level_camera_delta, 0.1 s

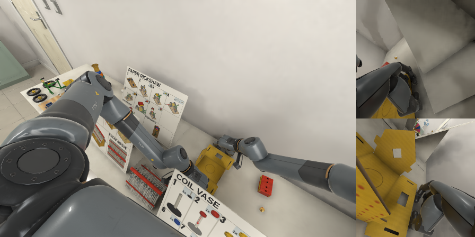R 236 703 396, 13 98 15, -67 -3 75, 9, tips 17 28 107, 26 64 109, 6 44 75, -13 40 67. L 81 707 208, 4 100 6, -86 1 51, 8, tips 17 -29 107, 25 -64 109, 6 -44 75, -13 -40 67. Base. Head 29 49. Camera 707, 0 75 66, 100 0 0

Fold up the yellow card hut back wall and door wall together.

R498499497500500500500t500500500i500500500m500500500r500500500 L505498504500499500500t500500500i500500500m500500500r500500500 B500500500 E499500
